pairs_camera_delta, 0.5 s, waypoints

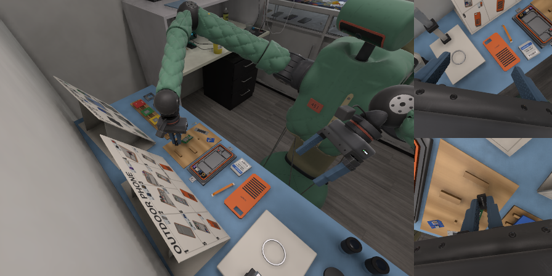R -132 12 802, 4 66 75, -99 -5 10, 14. L 266 68 480, -62 64 45, 7 -53 85, 110. Base. Camera 1483, -4 -66 -75

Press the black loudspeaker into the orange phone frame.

R: position x=+144 y=+2 z=-20 rotation rx=-1.4 ry=-22.4 rz=-25.9 grip=-3 | L: position x=+0 y=+0 z=+0
